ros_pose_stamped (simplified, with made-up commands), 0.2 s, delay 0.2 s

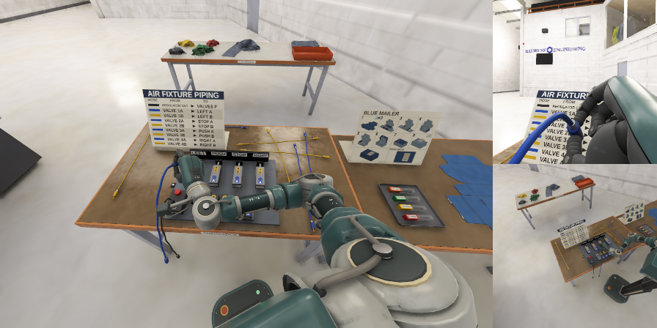R 537 52 1139, 78 44 -45, 62 -39 69, 2, tips 16 34 107, 18 59 109, 6 43 66, -10 40 60, -20 37 57. Base. Head -23 50. Camera 124 -33 1561, 59 -25 -77, -39 -92 0
pose: {position: {x: 0.5371, y: 0.0518, z: 1.1389}, orientation: {x: 0.654, y: 0.546, z: 0.515, w: 0.096}}
gripper: {position: 0.0018}
thumb: {thumb_x: 0.0155, thumb_y: 0.0342, thumb_z: 0.1070}
index: {index_x: 0.0185, index_y: 0.0587, index_z: 0.1085}
middle: {middle_x: 0.0063, middle_y: 0.0432, middle_z: 0.0659}
ring: {ring_x: -0.0097, ring_y: 0.0401, ring_z: 0.0596}
little: {little_x: -0.0197, little_y: 0.0366, little_z: 0.0568}
base: {forward: 0.0000, left: 0.0000, turn_left: 0.000}
head: {pan: -0.398, tilt: 0.881}

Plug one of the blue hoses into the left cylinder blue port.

pose: {position: {x: 0.5490, y: 0.0427, z: 1.0714}, orientation: {x: 0.709, y: 0.532, z: 0.463, w: -0.004}}
gripper: {position: 0.0000}
thumb: {thumb_x: 0.0213, thumb_y: 0.0584, thumb_z: 0.0902}
index: {index_x: 0.0236, index_y: 0.0359, index_z: 0.0913}
middle: {middle_x: 0.0063, middle_y: 0.0432, middle_z: 0.0664}
ring: {ring_x: -0.0099, ring_y: 0.0402, ring_z: 0.0597}
little: {little_x: -0.0188, little_y: 0.0366, little_z: 0.0572}
base: {forward: 0.0000, left: 0.0001, turn_left: 0.000}
head: {pan: -0.397, tilt: 0.878}
